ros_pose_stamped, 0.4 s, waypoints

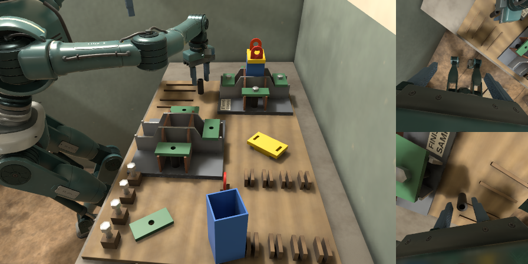R 569 -64 71, 0 0 -100, -98 -21 0, 44. L 375 76 326, 0 0 -100, -11 -99 0, 110. Base. Camera 227 -968 549, 27 75 -60, 93 -37 -5
right_pose: {position: {x: 0.5695, y: -0.0640, z: 0.0710}, orientation: {x: -0.777, y: 0.629, z: -0.002, w: 0.001}}
right_gripper: {position: 0.0445}
left_pose: {position: {x: 0.3752, y: 0.0762, z: 0.3264}, orientation: {x: -0.998, y: 0.055, z: -0.001, w: 0.000}}
left_gripper: {position: 0.1100}
base: {forward: 0.0000, left: 0.0000, turn_left: 0.000}

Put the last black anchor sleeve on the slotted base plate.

right_pose: {position: {x: 0.5693, y: -0.0637, z: 0.0567}, orientation: {x: -0.777, y: 0.630, z: -0.002, w: 0.003}}
right_gripper: {position: 0.0028}
left_pose: {position: {x: 0.3752, y: 0.0763, z: 0.3265}, orientation: {x: -0.998, y: 0.055, z: -0.001, w: 0.000}}
base: {forward: 0.0001, left: -0.0001, turn_left: 0.000}
